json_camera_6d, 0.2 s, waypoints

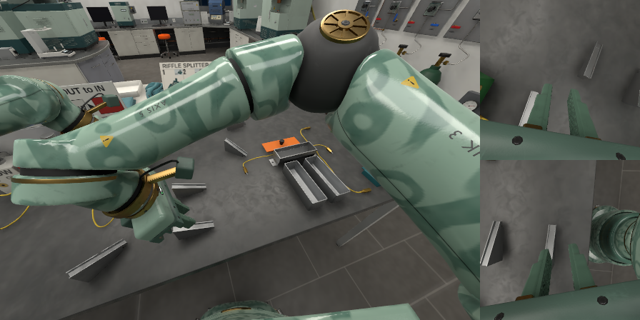R -115 118 338, 28 52 81, 56 59 -58, 24. L -299 -11 460, 36 46 81, 57 58 -58, 22. Base. Camera 494, 0 -70 -71
{"right": {"position": [-0.115, 0.118, 0.338], "rotation": [0.778, -0.616, 0.122, 0.560, 0.594, -0.578], "gripper": 0.024}, "left": {"position": [-0.299, -0.011, 0.460], "rotation": [0.741, -0.670, 0.056, 0.570, 0.582, -0.580], "gripper": 0.022}, "base": [0.000, 0.000, 0.000]}

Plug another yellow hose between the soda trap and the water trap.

{"right": {"position": [-0.117, 0.119, 0.337], "rotation": [0.777, -0.618, 0.120, 0.560, 0.593, -0.579], "gripper": 0.024}, "left": {"position": [-0.301, -0.010, 0.460], "rotation": [0.739, -0.671, 0.054, 0.570, 0.581, -0.581], "gripper": 0.022}, "base": [0.001, -0.003, -0.003]}
